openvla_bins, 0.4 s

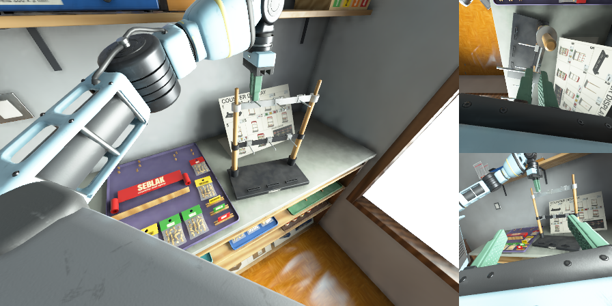R 459 153 265, -70 -60 39, 70 -47 53, 101. L 76 -177 504, 1 74 67, -25 -64 72, 11. Base. Head 21 42. Camera 585, 0 -74 -67

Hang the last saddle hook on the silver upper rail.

128 128 128 128 128 128 234 127 128 131 128 128 128 0 128 128 128 128 128
